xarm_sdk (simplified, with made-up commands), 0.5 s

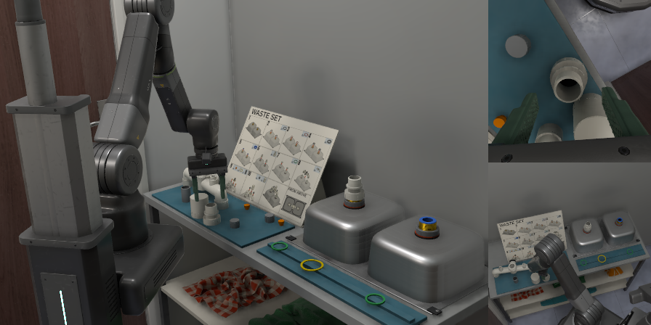R 441 -114 95, 0 0 -100, -38 92 0, 66. Base. Camera -1184 -648 781, 91 24 -33, 24 -97 -5
arm.set_servo_cartesian([440.6, -114.2, 95.1, -179.9, -0.1, -157.5])
arm.set_gripper_position(509)
base.move(0.0, 0.0, 0.0)

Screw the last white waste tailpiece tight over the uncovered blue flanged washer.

arm.set_servo_cartesian([440.8, -114.9, 58.2, -179.9, -0.1, -157.6])
